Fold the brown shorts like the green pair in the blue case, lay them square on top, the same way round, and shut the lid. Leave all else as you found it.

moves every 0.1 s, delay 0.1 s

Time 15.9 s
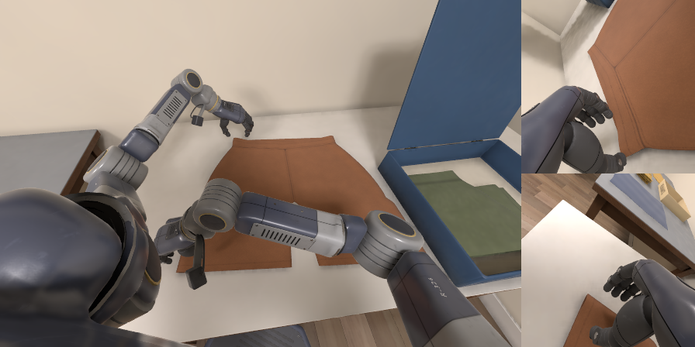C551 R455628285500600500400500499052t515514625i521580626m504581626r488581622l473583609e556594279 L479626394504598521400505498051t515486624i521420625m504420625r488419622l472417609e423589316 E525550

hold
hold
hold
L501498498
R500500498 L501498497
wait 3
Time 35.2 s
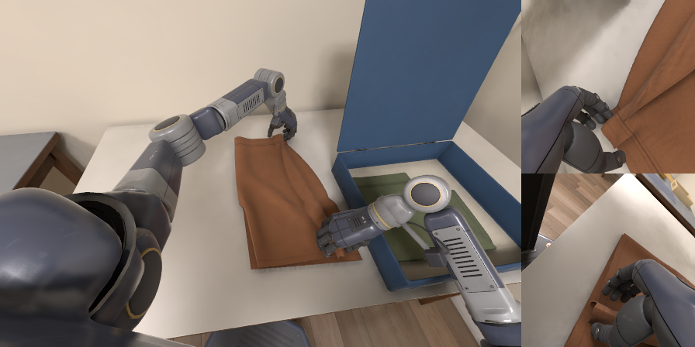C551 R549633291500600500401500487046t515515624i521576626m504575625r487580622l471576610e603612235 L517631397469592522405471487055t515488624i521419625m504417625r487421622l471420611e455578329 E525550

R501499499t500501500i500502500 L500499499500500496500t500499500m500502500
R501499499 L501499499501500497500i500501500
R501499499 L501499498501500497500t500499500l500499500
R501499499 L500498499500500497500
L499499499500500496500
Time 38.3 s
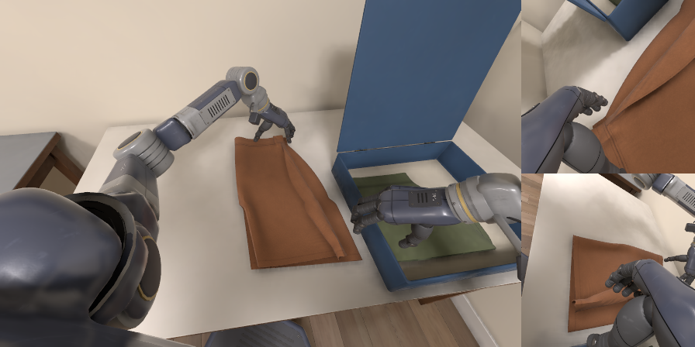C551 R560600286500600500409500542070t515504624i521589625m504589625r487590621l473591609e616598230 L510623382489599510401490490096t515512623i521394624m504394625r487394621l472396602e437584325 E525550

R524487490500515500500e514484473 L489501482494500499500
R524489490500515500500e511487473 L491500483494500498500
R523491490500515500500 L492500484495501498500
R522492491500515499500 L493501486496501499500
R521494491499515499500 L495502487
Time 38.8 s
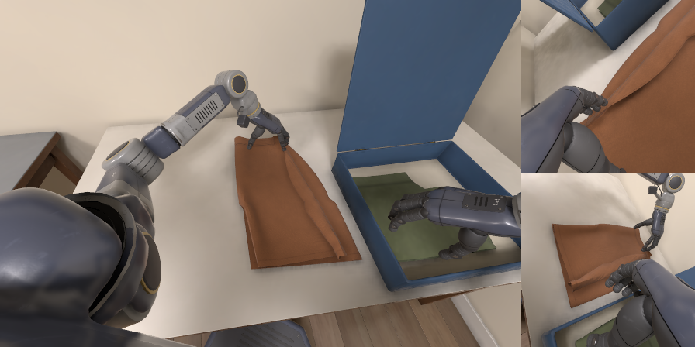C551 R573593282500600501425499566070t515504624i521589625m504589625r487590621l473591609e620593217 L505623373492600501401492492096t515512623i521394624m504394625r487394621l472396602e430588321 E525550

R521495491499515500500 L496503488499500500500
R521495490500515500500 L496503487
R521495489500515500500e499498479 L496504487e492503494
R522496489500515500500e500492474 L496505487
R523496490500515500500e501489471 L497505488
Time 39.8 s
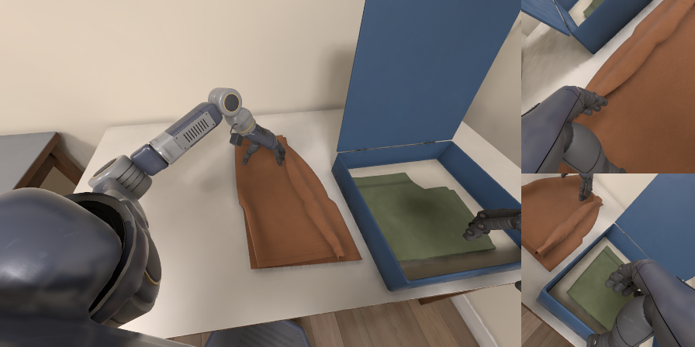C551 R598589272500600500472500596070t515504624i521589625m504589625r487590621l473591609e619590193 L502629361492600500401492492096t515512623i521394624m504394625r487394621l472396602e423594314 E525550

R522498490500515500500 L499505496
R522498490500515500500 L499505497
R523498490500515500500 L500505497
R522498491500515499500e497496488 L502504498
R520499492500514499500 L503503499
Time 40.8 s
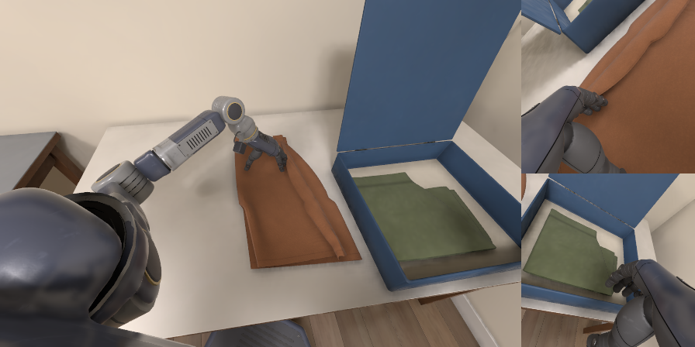C551 R619588264500600500519500598070t515504624i521589625m504589625r487590621l473591609e615590182 L504633359492600499401492492096t515512623i521394624m504394625r487394621l472396602e424597313 E525550

hold
L499500500
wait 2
R498500499 L499500499
R498500500
L499500500
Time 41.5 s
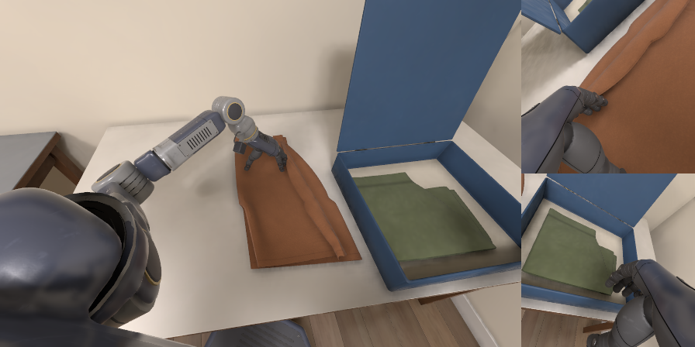C551 R619588264500600500520500598070t515504624i521589625m504589625r487590621l473591609e615590182 L503633360492600499401492492096t515512623i521394624m504394625r487394621l472396602e424597313 E525550

L499500500
R499499499
hold
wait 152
L502499499
L506499500
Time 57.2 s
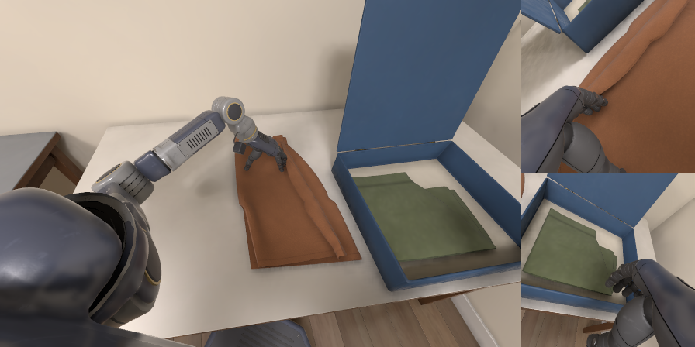C551 R619588264500600500520500598070t515504624i521589625m504589625r487590621l473591609e615590182 L503633360492600499401492492096t515512623i521394624m504394625r487394621l472396602e424597313 E525550

L510499500
L512500500
L515500500
L517499500
L517499501
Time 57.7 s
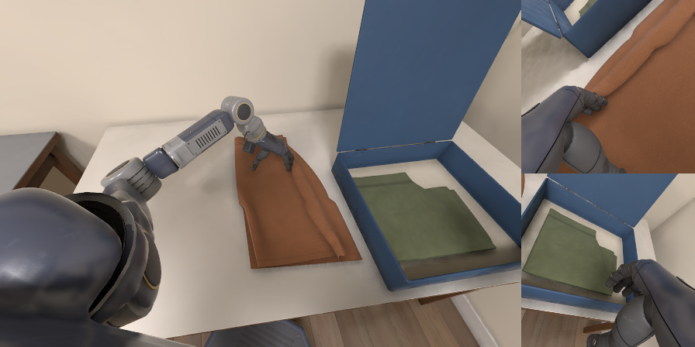C551 R619588264500600500520500598070t515504624i521589625m504589625r487590621l473591609e615590182 L510633360491600499401491492096t515512623i521394624m504394625r487394621l472396602e428597315 E525550

L517499501e511494508
L517500500
L517500500
L517499500
L517499500
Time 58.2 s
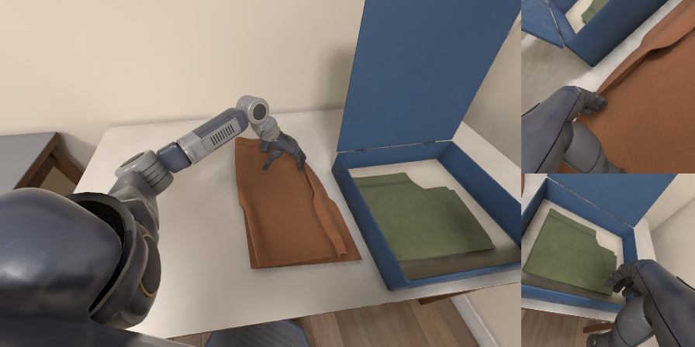C551 R619588264500600500520500598070t515504624i521589625m504589625r487590621l473591609e615590182 L520634361491600499401491492096t515512623i521394624m504394625r487394621l472396602e434595320 E525550

L515499500
L513500500
L510500500
L507499500
L503499500
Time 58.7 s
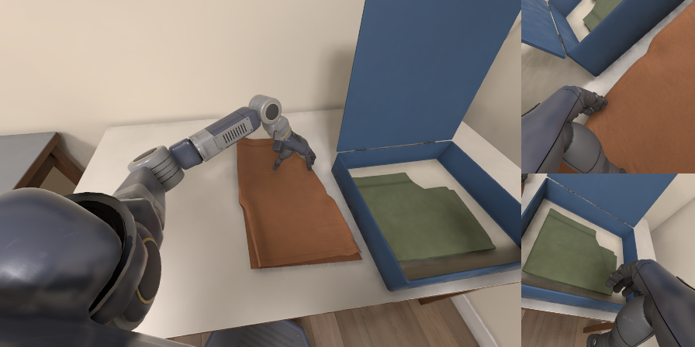C551 R619588264500600500520500598070t515504624i521589625m504589625r487590621l473591609e615590182 L527634361491600499401491492096t515512623i521394624m504394626r487394621l472396602e440594322 E525550

hold
hold
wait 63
R499495499e501493500 L500495499e500493501
R499487499e501486500 L500487499e500486501
R499480499e502480501 L499479500e501481501
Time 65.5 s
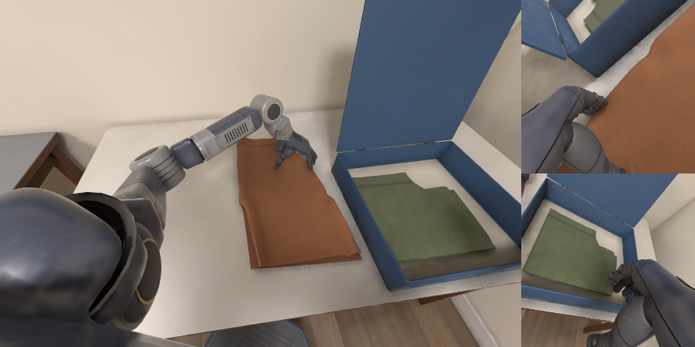C551 R619588264500600500519500598070t515504624i521589625m504589625r487590621l473591609e615589182 L528633361492600499401492492096t515512623i521394624m504394625r487394621l472396602e441593322 E525550

R498476499e503477502 L499476500e501479501
R498476500e503477503 L499477499e501479501
R499479500e501480502 L499480499e501481500
R500481499e500481501 L499481499e501481500
R499481499e500481501 L499481499e501481500
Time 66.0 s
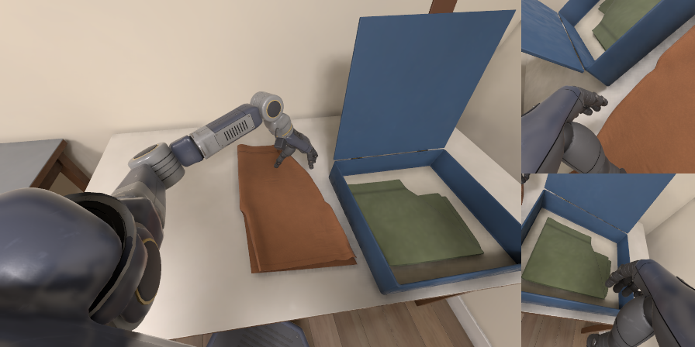C551 R619586264500600500519500598070t515504624i521589625m504589625r487590621l473591609e616587182 L528632361492600499401492492096t515512623i521394624m504394626r487394621l472396602e441591323 E525550

R499481499e500481501 L499480499e501481500
R499483499e499482500 L499483500e501482500
R499489499e498487499 L499489500e501485499
Re498495500
hold
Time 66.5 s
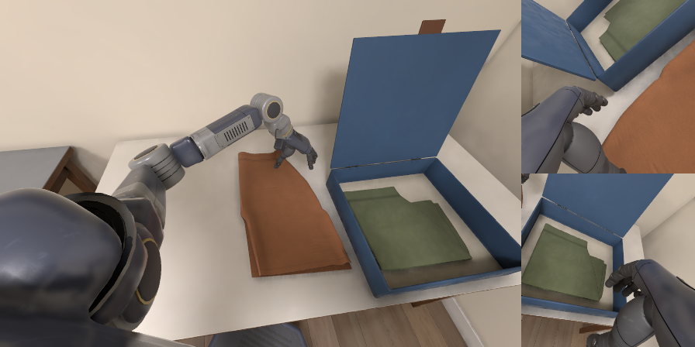C551 R619588264500600500520500598070t515504624i521589625m504589625r487590621l473591609e615589182 L528633361492600499401492492096t515512623i521394624m504394625r487394621l472396602e441593323 E525550

hold
hold
hold
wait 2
B500499501
B499493505
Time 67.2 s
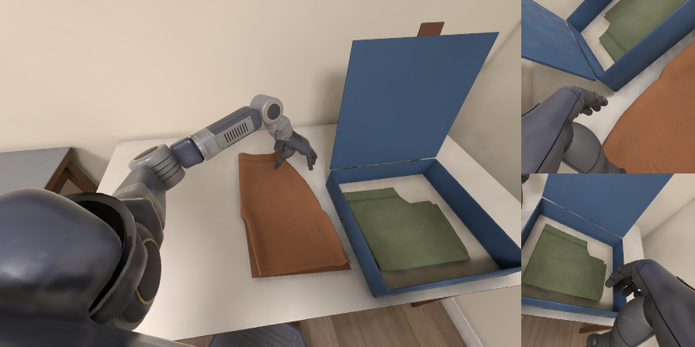C551 R619588264500600500520500598070t515504624i521589625m504589625r487590621l473591609e615589182 L528633361492600499401492492096t515512623i521394624m504394625r487394621l472396602e441593322 E525550

B498485512
B496475520
B495467527
B494459533
B494452538
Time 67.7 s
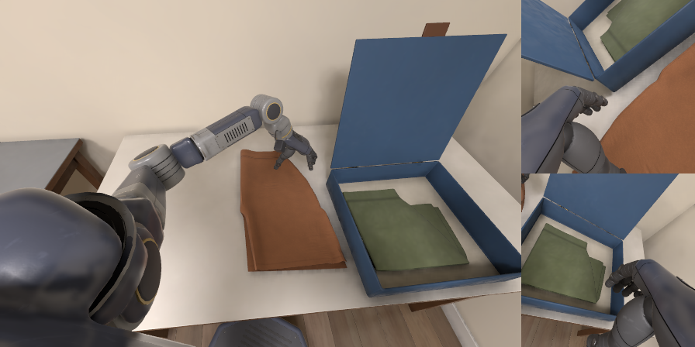C551 R619588264500600500520500598070t515504624i521589625m504589625r487590621l473591609e618589181 L528633361492600499401492492096t515512623i521394624m504394625r487394621l472396602e442593320 E525550

B494446543
B493442547
B493438550
B492436552
B492434553
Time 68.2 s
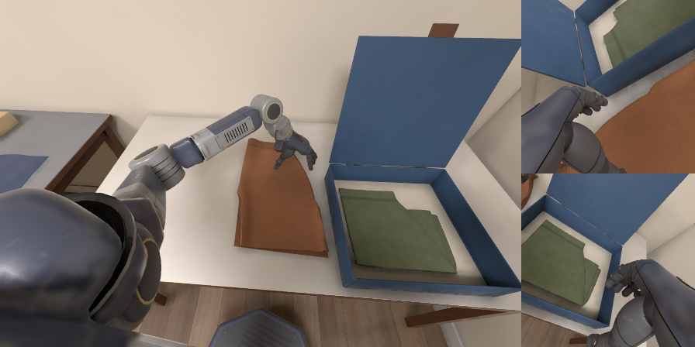C551 R619588264500600500520500598070t515504624i521589625m504589625r487590621l473591609e615589182 L528633361492600499401492492096t515512623i521394624m504394626r487394621l472396602e441593322 E525550

B492434553
B493436551
B493439549
L499500500 B494442547
B494447543
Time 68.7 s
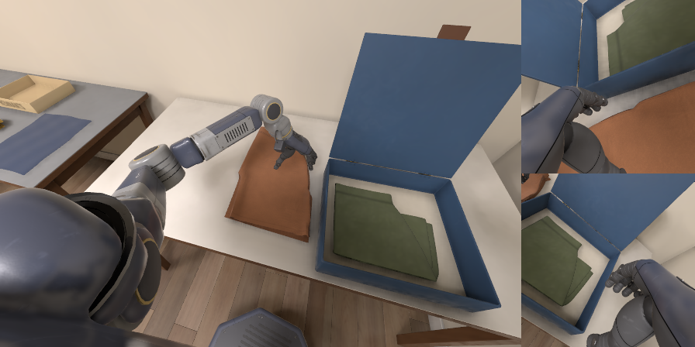C551 R619588264500600500520500598070t515504624i521589625m504589625r487590621l473591609e614589182 L528633362492600500401492492096t515512623i521394624m504394625r487394621l472396602e441593323 E525550

B494453538
B494461532
B496468526
B497477518
B498486511
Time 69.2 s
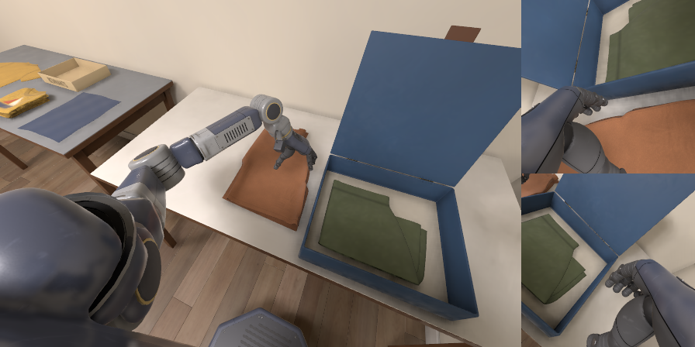C551 R619588264500600500520500598070t515504624i521589625m504589625r487590621l473591609e614589183 L527633362491600500401491492096t515512623i521394624m504394625r487394621l472396602e440593323 E525550

B499494505
hold
hold
R499499499
hold
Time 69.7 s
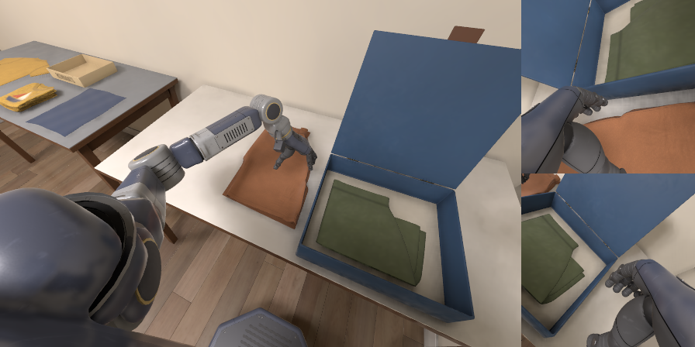C551 R619588264500600500519500598070t515504624i521589625m504589625r487590621l473591609e615589182 L528634361492600499401492492096t515512623i521394624m504394625r487394621l472396602e441593322 E525550

hold
hold
hold
hold
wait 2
E492499
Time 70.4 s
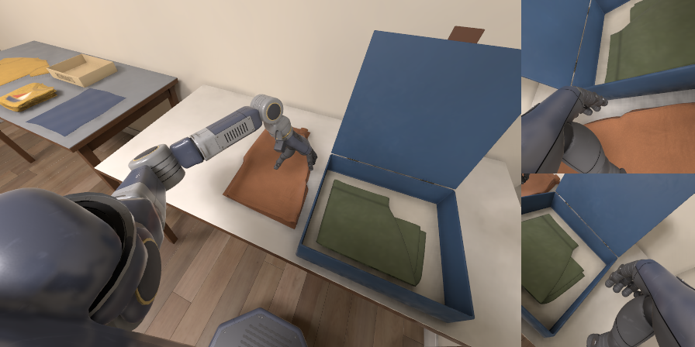C551 R619588264500600500520500598070t515504624i521589625m504589625r487590621l473591609e615589182 L528633361492600499401492492096t515512623i521394624m504394625r487394621l472396602e441593323 E525550

E469497
E442494
E425492
E431493
hold
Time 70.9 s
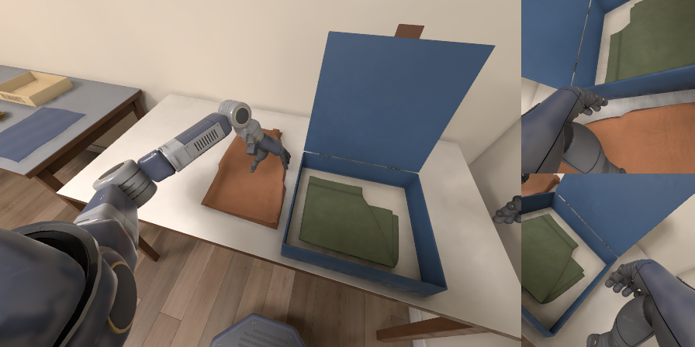C550 R609589286500600500500500600070t515504624i521589625m504589625r487590621l473591609e621590204 L501634364492600498404492473096t515512623i521394624m504394625r487394621l472396602e423593309 E514549

hold
hold
hold
hold
hold
hold
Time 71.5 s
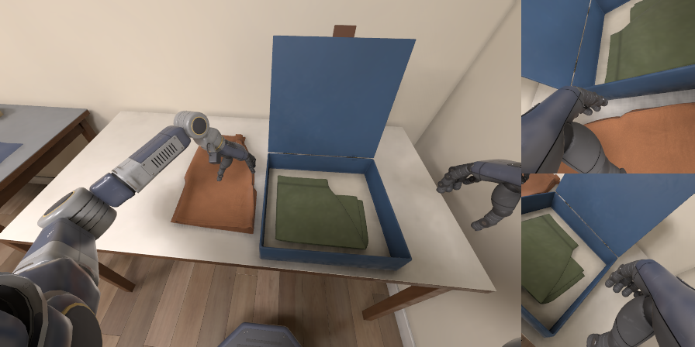C549 R598589301500600500485500599070t515504624i521589625m504589625r487590621l473591609e622590223 L480634362492600497409492459096t515512623i521394624m504394625r487394621l472396602e411594296 E505548

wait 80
R493500502t500501500i500499500m500499500r500499500 L495499501500498500500t500488502i500505501m500506500r500506500l501504502
R486502505 L490499503501497499500t500483502i500512501m500512500r500513500l501509504
R478503509500501500500 L483499506501495499500i500513501m500511500r500512500
R471504512 L479499507501493499500t500495500i500511500m500511500r500511500l500505502
R466505514500501500500 L476499509501491499500t500498500i500504500m500505500r500505500l500506503
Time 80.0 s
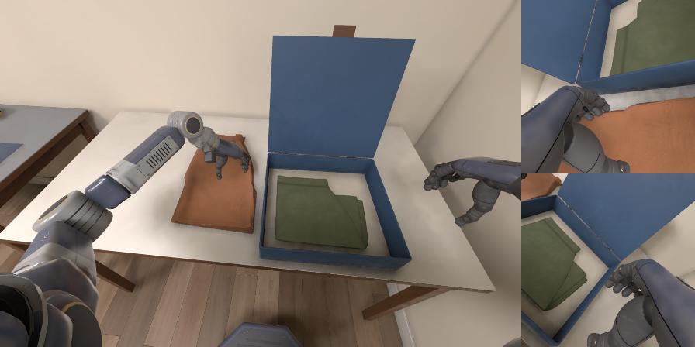C549 R592590305500600500486500599068t515505624i521588625m504589625r487589621l473591609e623590226 L475634364493600497412493453075t515496625i521408626m504405625r487406621l472404606e409594295 E505548

R464506516500502500500e503493527 L475498509501490498500i500503500m500505500r500503500
R464507517e502491530 L476498509501490498500t500493500m500500499
R464507517501501500500 L476499509501491499500t500499500m500502500
R464507517501501500500 L477500509501491499500t500494500i500503500m500502500
R464507518500502500500 L479499508501490499500t500503500i500500499m500501501e493498494
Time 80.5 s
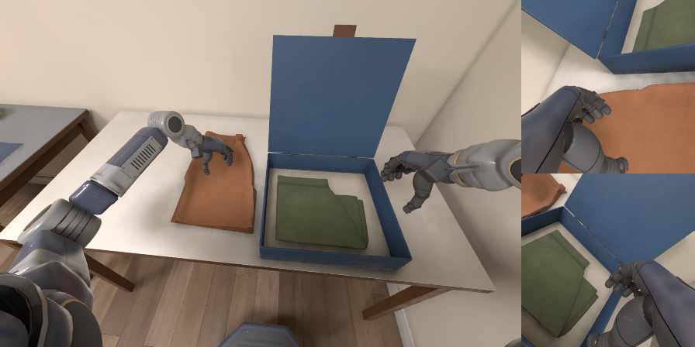C549 R573594314500600500488500599068t515505624i521588625m504589625r487589621l473591609e624586241 L462633369496600498421496438066t515492625i521412626m504411625r487411621l472410609e405595291 E505548

R465508518 L480499507501490499500i500499500
R465508518500501500500 L481499507502491499500
R466508518501502500500 L483499506502491498500m500500499
R466508519e485493536 L485499506501490498500
R466508519501501500500 L487499505501491499500
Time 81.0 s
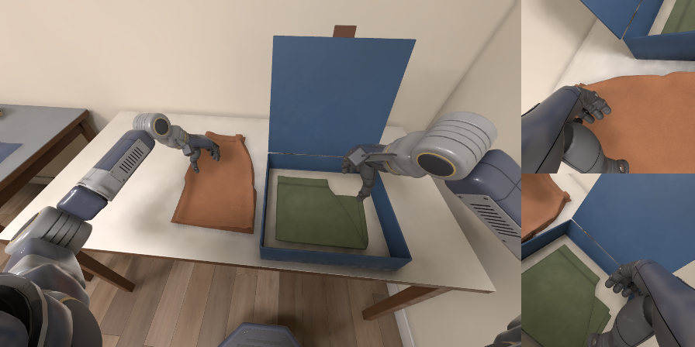C549 R554599325500600500492500600068t515505624i521588625m504589625r487589621l473591609e618583262 L452634374500600500434500425068t515495625i521411626m504412625r487411621l472410609e402596287 E505548

R467509519501501501500 L488499505500492499500
R467509520 L488499505500493499500
R467509521500502501500 L488500505500494499500
R466508521501502502500e474498528 L489501505500494499500
R467509522e474497525 L490501505500494498500
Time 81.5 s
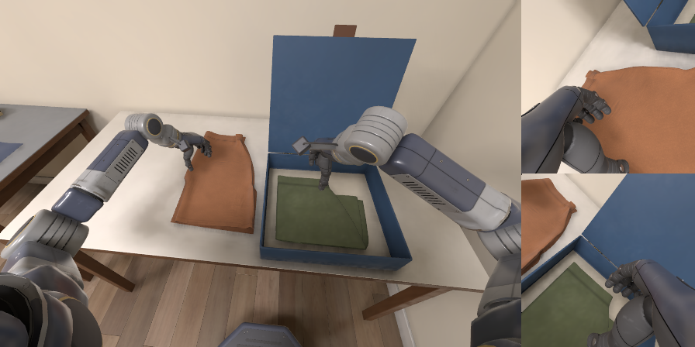C549 R535604336499600500494500600068t515505624i521588625m504589625r487589621l473591609e607581280 L446634377502600500445501417068t515495625i521411626m504412625r487411621l472410609e401596285 E505548

R468509522501501502500e473498523 L490501504500494498500
R468509523501502502500e473500521 L490501504500493499500
R468509523e471500520 L491501504500493499500
R469510523501501501500e471501518 L492502504500494499500
R470511523501501502500e470501516 L493502503500494499500
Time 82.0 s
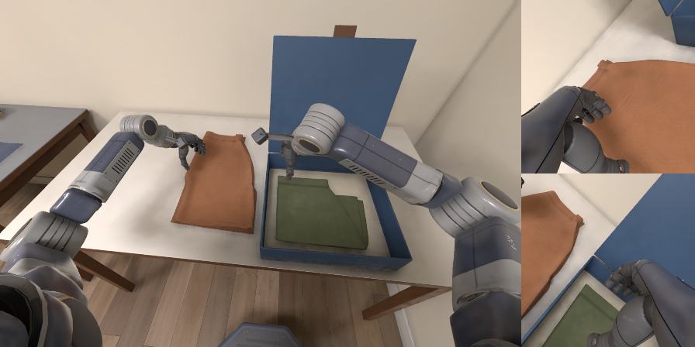C549 R517609349496600501496499600068t515505624i521588625m504589625r487589621l473591609e592581292 L440635380505600500456502410068t515495625i521411626m504412625r487411621l472410609e401597285 E505548

R470512522501502502500e470501514 L494502503500493499500
R471512522e471501512 L494503502500493498500
R472513521501501502500e471502510 L496503501500494498500
R473514521502501502500e471501509 L497503501500494499500
R473515520502501502500 L498503500500494499500
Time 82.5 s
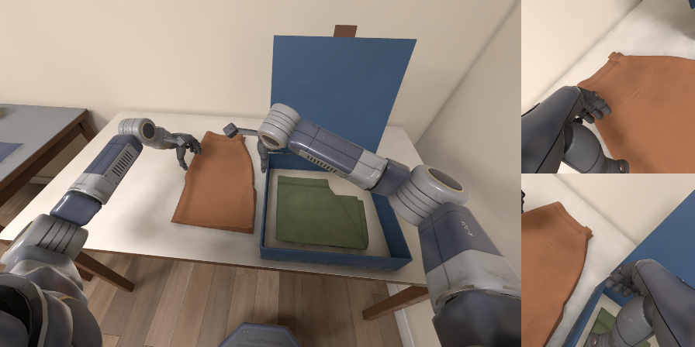C549 R499617363493600502499498600068t515505624i521588625m504589625r487589621l473591609e573581300 L437637382508600500468503405068t515495625i521411626m504412625r487411621l472410609e401598284 E505548

R473517521501501502500 L500505499500496499500
R473520521 L501507499500498500500
R475525519 L501511499500499500500
R479529516 L501513499e502502500
R488532510 L501513499
